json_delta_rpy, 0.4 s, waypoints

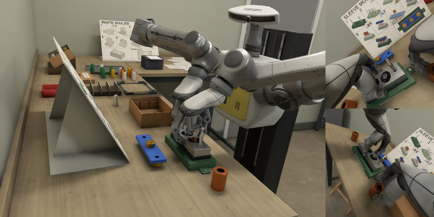R 443 173 40, 0 0 -100, 90 44 0, 27, tips 15 27 134, 26 71 135, 6 71 135, -11 47 60. L 501 303 53, 0 -1 -100, -100 6 0, 42, tips 14 -21 134, 25 -79 135, 7 -79 135, -11 -44 64. Base. Camera 882 892 388, -41 -84 -35, -91 41 8

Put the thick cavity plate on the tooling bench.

{"right": {"position": {"x": 0.4, "y": 0.2, "z": 13.6}, "grip": 0.30, "thumb": {"thumb_x": -0.3, "thumb_y": -2.5, "thumb_z": -0.4}, "index": {"index_x": -0.1, "index_y": 2.7, "index_z": 0.0}, "middle": {"middle_x": 0.0, "middle_y": 2.7, "middle_z": 0.0}, "ring": {"ring_x": 0.0, "ring_y": 0.1, "ring_z": 0.0}}, "left": {"position": {"x": 0.0, "y": 0.6, "z": 34.9}, "grip": 0.26, "thumb": {"thumb_x": 5.0, "thumb_y": -46.5, "thumb_z": -18.0}, "index": {"index_x": -1.9, "index_y": 24.5, "index_z": -7.0}, "middle": {"middle_x": -1.0, "middle_y": 25.0, "middle_z": -9.0}, "ring": {"ring_x": 0.0, "ring_y": -1.0, "ring_z": -3.0}}, "base": {"forward": 0.1, "left": 0.1, "turn_left": 0.0}}
